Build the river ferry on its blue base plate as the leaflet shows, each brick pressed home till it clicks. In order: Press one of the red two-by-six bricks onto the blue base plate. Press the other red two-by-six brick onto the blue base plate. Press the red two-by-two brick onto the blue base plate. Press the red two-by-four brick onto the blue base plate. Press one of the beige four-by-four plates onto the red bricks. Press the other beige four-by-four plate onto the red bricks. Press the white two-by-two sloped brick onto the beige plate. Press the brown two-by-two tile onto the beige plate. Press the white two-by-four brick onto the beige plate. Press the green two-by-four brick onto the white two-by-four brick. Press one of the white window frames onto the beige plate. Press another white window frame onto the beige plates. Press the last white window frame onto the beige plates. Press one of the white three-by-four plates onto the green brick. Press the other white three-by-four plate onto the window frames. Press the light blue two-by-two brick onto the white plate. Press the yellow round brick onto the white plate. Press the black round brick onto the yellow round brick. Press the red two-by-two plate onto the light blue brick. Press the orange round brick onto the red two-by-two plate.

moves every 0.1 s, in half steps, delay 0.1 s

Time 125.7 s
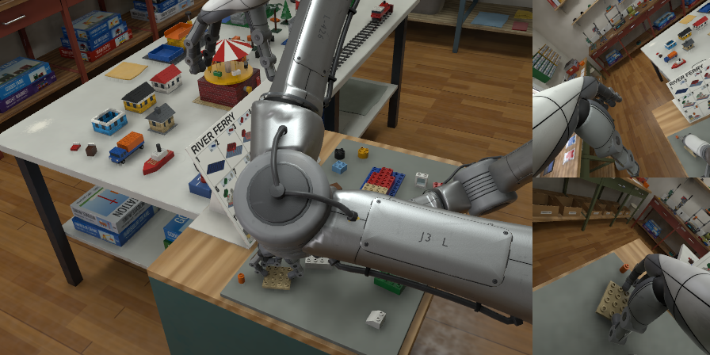C537 R492734462499600500402499520027t515520623i517581624m507547574r489544565e604684470 L483592440500600500591500458103t509510633i525388635m506387635r489387631e501596359

R546464549501506498500t501513497m500500497r500501497
R560464565500508497500t501512497i502487496m500500497r500501497
R574470581498510499500t501512497m500500497r500501498
R582474590498510499500t501512497m500501497e572488557
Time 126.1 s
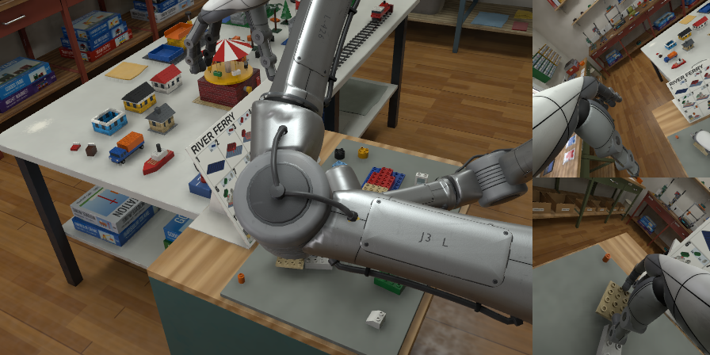C537 R502727473500600500403500525027t515520622i517581624m507547570r489545562e612684477 L483592440500600500591500458103t509510633i525388635m506387635r489387631e501596359

R585478595500510497500t501513497r500502499e575482557
R585482595500510497500t501512497e574480551
R585486592500510497500t501512497e574478545
R585486592500512497500t501512497e573476543
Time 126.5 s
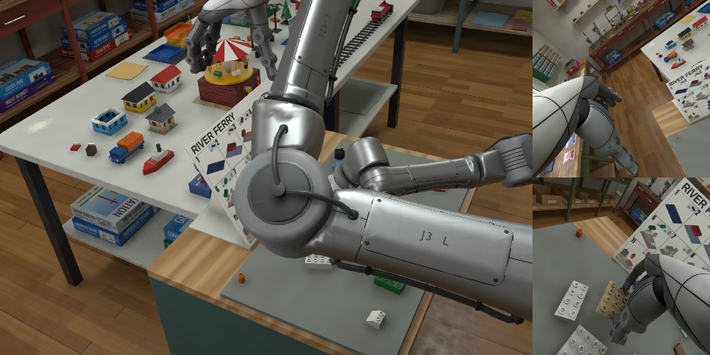C537 R519723493501600500405501532028t515520622i517581624m507548568r489547560e629681488 L483592440500600500591500458103t509510633i525388635m506387635r489387631e501596359

R585488592501512498500t501512497e574472538
R587492594500510500500t501512497
R585494592498510499500t501512497
R584494594500512497500t501512497
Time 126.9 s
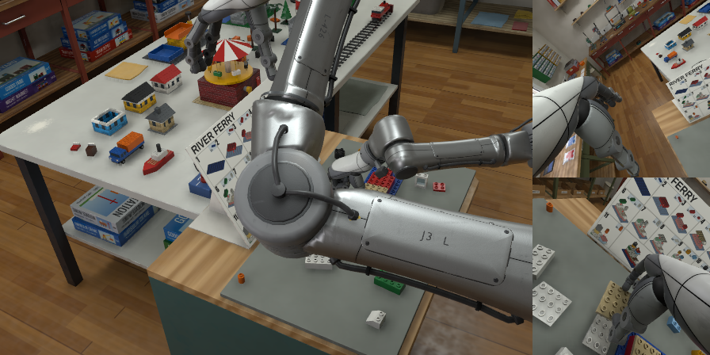C537 R537721513501600499408501539028t515520622i517581624m507548568r489547560e646675496 L483592440500600500591500458103t509510633i525388635m506387635r489387631e501596359

R585498595500512497500t501512497
R583502591501510498500t501512497
R577504583501510498500t501512498
R568508572501510498500t501512498
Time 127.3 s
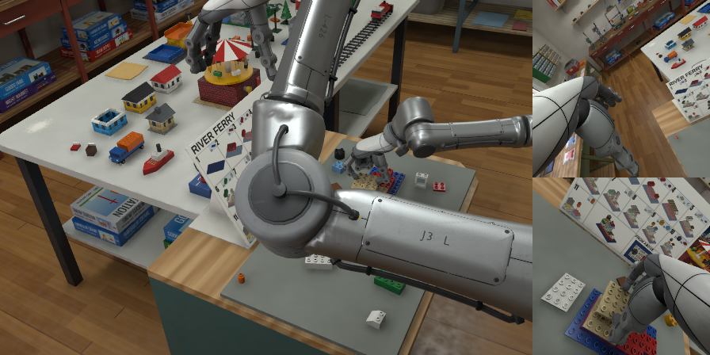C537 R554722532502600499411502546028t515520622i517581624m507548568r489547560e660668501 L483592440500600500591500458103t509510633i525388635m506387635r489387631e501596359

R552510554500508500500t501512498
R534514534t501513497
R516512518t501513497
R508514506501502498500t501513497
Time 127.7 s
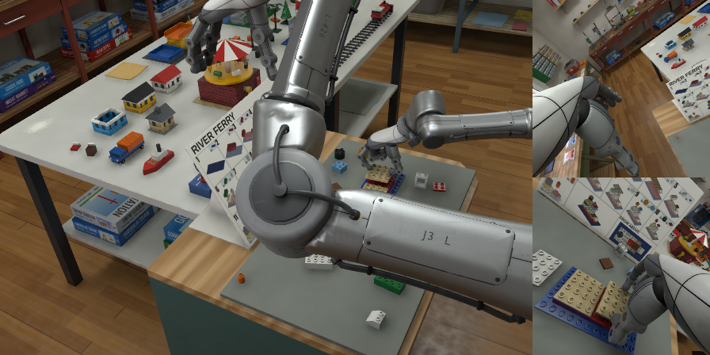C537 R563725543502600498413503550028t515520623i517581624m507548568r489547560e667664502 L483592440500600500591500458103t509510633i525388635m506387635r489387631e500596359

R504508498t501513497
Rt501513497
Rt501513497
Rt501513497
Rt501513497
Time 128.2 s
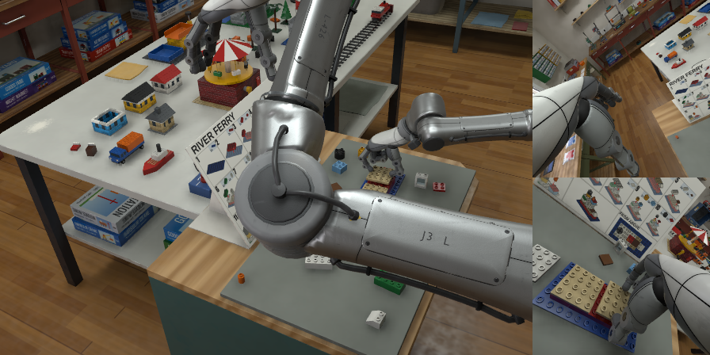C537 R564726544503600498414503550028t515520622i517581624m507548568r489547560e668665501 L483592440500600500591500458103t509510633i525388635m506387635r489387631e500596359

Rt501513497
R498498496t501513497
Rt501513497
Rt501513497
Rt501513497
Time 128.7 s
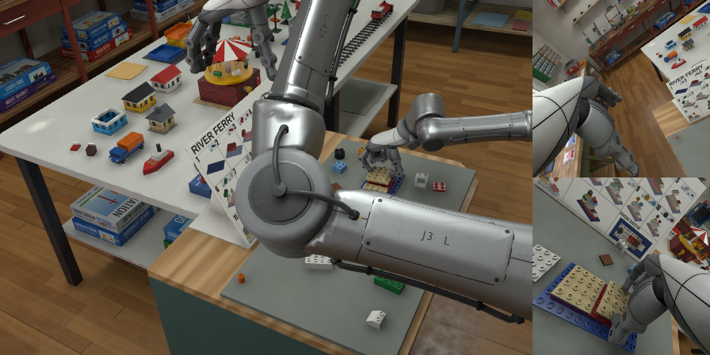C537 R564726543503600498414503550028t515520622i517581624m507548568r489547560e667665501 L483592440500600500591500458103t509510633i525388635m506387635r489387631e500596359

Rt501513497
Rt501513497
R501498496t501513497
R501502493499498502500t501513497
R500506490t501513497
R501506493t501513497
R499502494t501513497
Rt501513497
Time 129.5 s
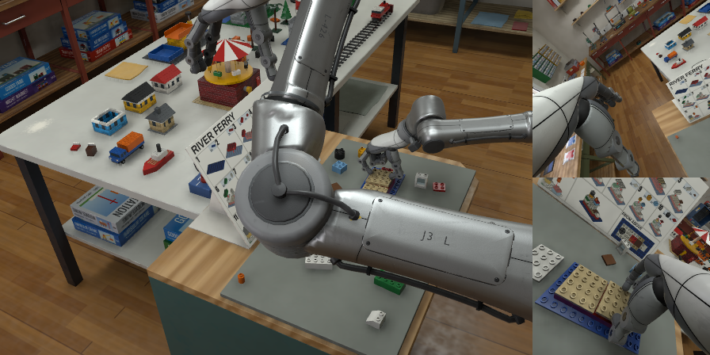C537 R564728542502600498413503550028t515520622i517581624m507548568r489547560e667666501 L483592440500600500591500458103t509510633i525388635m506387635r489387631e500596359

R501500496t501513497
R501500496t501513497
R504500495t501513497
R505500494502500501500t501513497
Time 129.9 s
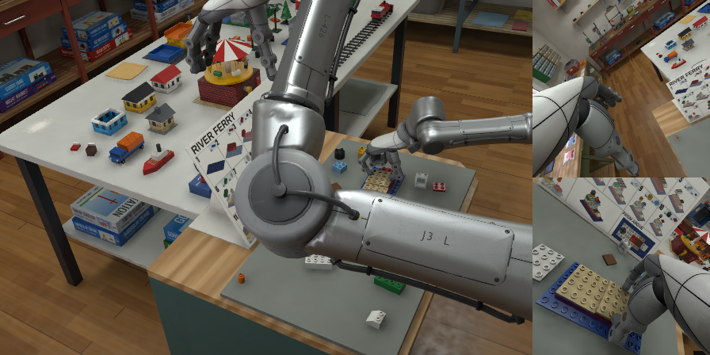C537 R563728542502600498413503550028t515520622i517581624m507548568r489547560e667666501 L483592440500600500591500458103t509510633i525388635m506387635r489387631e500596359

R505502494500500503500t500512497
R504504495502500504500t500512497
R504508495502500504500t500512497
R505512497t500512497
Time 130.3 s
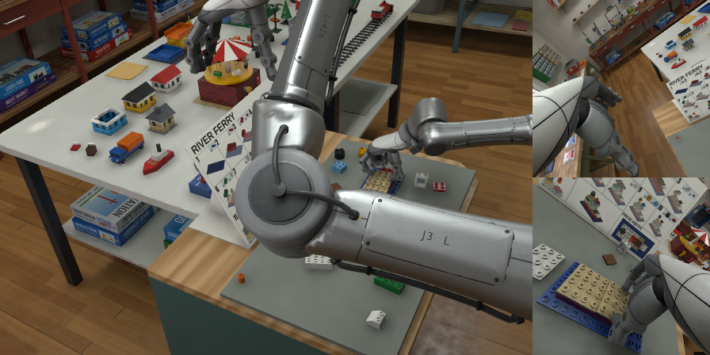C537 R564728542500600499413501550028t515520622i517581624m507548568r489547560e668667500 L483592440500600500591500458103t509510633i525388635m506387635r489387631e500596359

R505520497502500501500t500512498
R507526498t500512498
R510532497t501513498
R511540496t501513499
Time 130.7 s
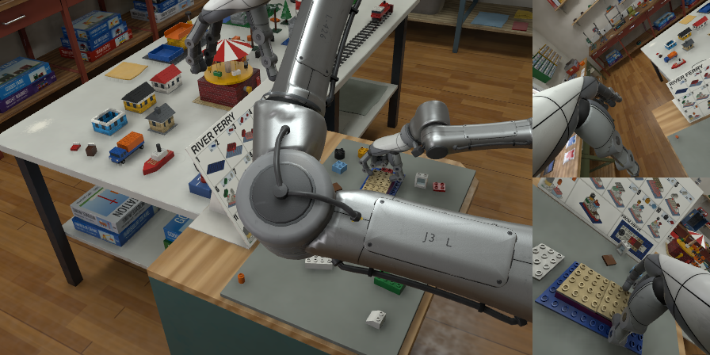C537 R564729542498600500413498550028t515520621i517581623m507548568r489547560e669668498 L483592439500600500591500458103t509510633i525388635m506387635r489387631e501596359

R512548497t501513499
R514554498t501513499
R515554497t501512501i502487499
R515554497t501512501
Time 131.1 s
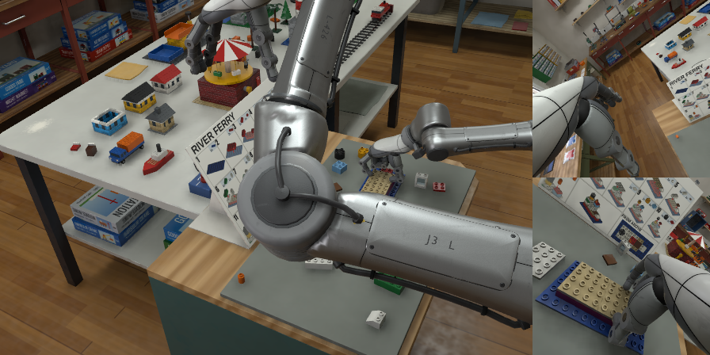C537 R564730542497600501413497549028t515521619i517582621m507548568r489547560e669668498 L483591439500600500591500458103t509510633i525388635m506387635r489387631e501596359

R514552498t500511501
Rt500507502i501491501m500500501
Rt500504502i500493501m500500503r500499502
R511542499t500503503i500494502r500499503
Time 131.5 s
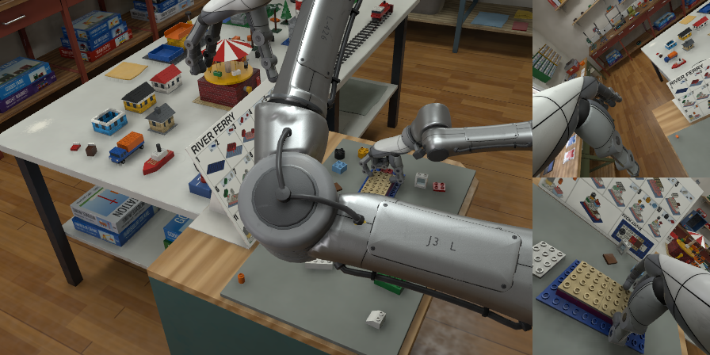C537 R564730542497600501413497549028t515521619i517582621m507548568r489547560e669668498 L483592438500600500591500458103t509510633i525388635m506387635r489387631e501596359

R507524498t500501502i500498503m500499506r500498505
R504508498t499497504i499502505m500500507r500497507
R501496498t499495505i500504505m500500507r500498508
R501492498t499495505m500500506
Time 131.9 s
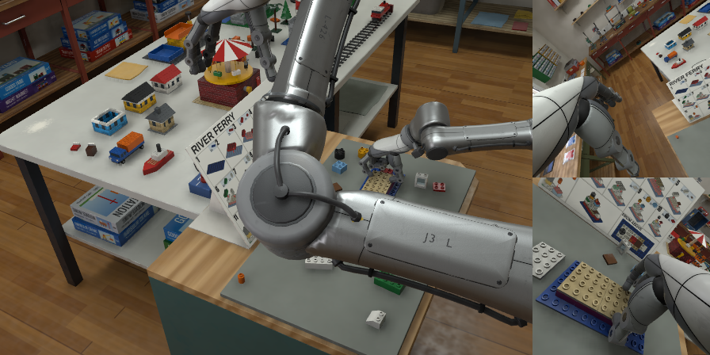C537 R564730542498600500413498550027t515521621i517581623m507548576r489544567e669668498 L483592440500600500591500458103t509510633i525388635m506387635r489387631e501596359

R502494497t499494504i500507504
Rt498492503i499509503
Rt498491502i499510503
Rt499492501i500503500
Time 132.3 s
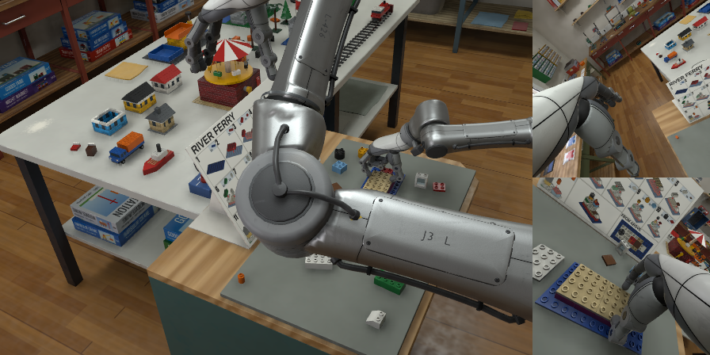C537 R564729542499600500413499550034t514517626i516587628m507547580r489543571e669668499 L483592440500600500591500458103t509510633i525388635m506387635r489387631e501596359

R500494497t500499500i500498499
R501482496t500502499
R498474486500496500500t501503499i500498499
R496476469500488500500
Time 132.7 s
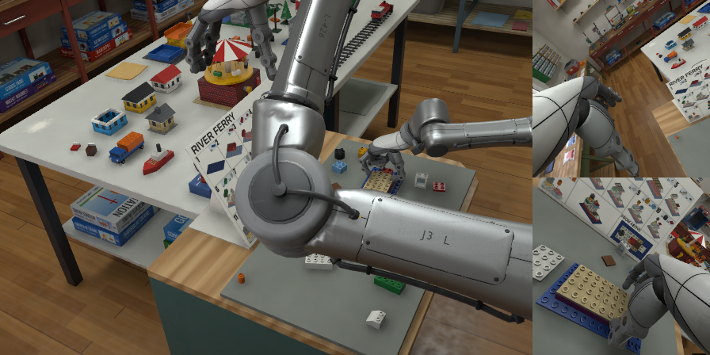C537 R564727542499600500413499550036t513515626i516587627m507547580r489543571e669667499 L483592440500600500591500458103t509510633i525388635m506387635r489387631e501596359

R491480447500480500500t501503497i500496497
R487484426500472500500t501504497i500495497
R482486410500464500500i501495498
R480486396498458499500t500502499i500497499
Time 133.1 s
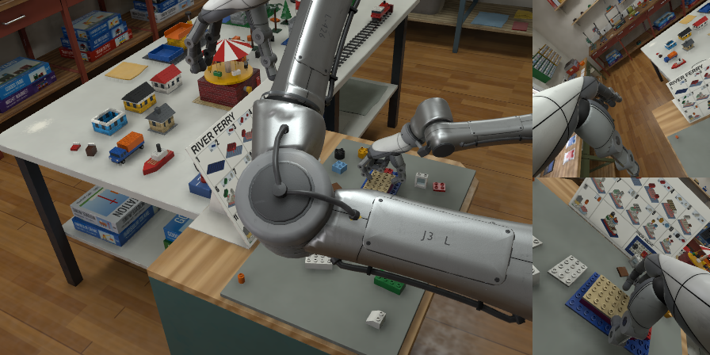C537 R562723530499600500406499535030t514518623i516582624m507547580r489543571e671665500 L483592440500600500591500458103t509510633i525388635m506387635r489387631e500596359

R479488387498456499500t500502500
R478490386498456499500
R478494386497456500500t500501501i501497499m500500499r500500499
R479496384497454500500t500499500i500501500m500499500r500499500
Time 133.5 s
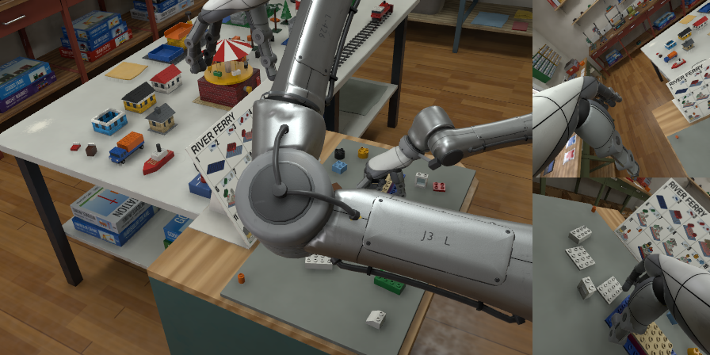C537 R557722507500600500400500505027t515520623i517580623m507547580r489543571e670662502 L483592440500600500591500458103t509510633i525388635m506387635r489387631e500596359

R478496386499454502500t500499500i500499500r500499500
R478496386500456500500t500503499i500497500m500500499r500500499
R479496384498456499500t500506499i501493499m500500496r500500497
R479498384498454499500t500500499i500502500m500501500r500501500
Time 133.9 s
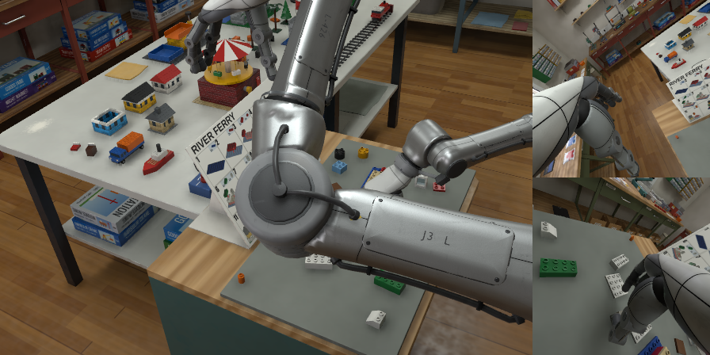C537 R553721484500600501404500473025t515521622i517577623m507547579r489543571e664662504 L483592440500600500591500458103t509510633i525388635m506387635r489387631e501596359

R478498386497454500500t500499500m500500502
R478500386497454500500i499505501
R476502385500456500500r500500501
R478504386500456500500
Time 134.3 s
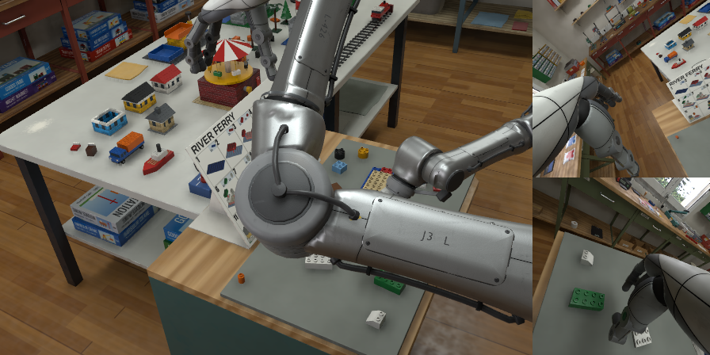C537 R548722461500600500418500443026t515521622i517580623m507547580r489544571e652665505 L483592440500600500591500458103t509510633i525388635m506387635r489387631e501596359

R480504390498458499500
R483506402498462499500
R486508420499470502500
R490508444499478502500
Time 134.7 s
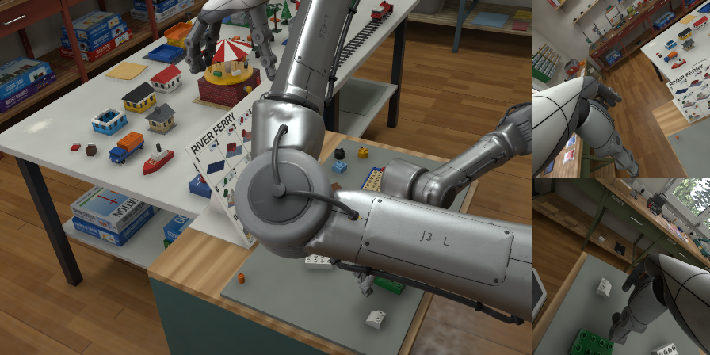C537 R544723440500600500437500423026t515521622i517580624m507547580r489543571e637669502 L483592440500600500591500458103t509510633i525388635m506387635r489387631e501596359

R494508462500486500500
R497508478500492500500
R498506486500496500500
hold
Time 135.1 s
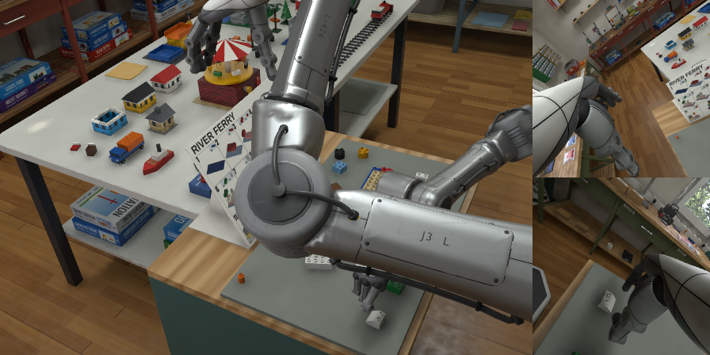C537 R543725433500600500444500417026t515521622i517580624m507547580r489543571e630670499 L483592440500600500591500458103t509510633i525388635m506387635r489387631e501596359

hold
hold
R503506490
R506514482
R508524481
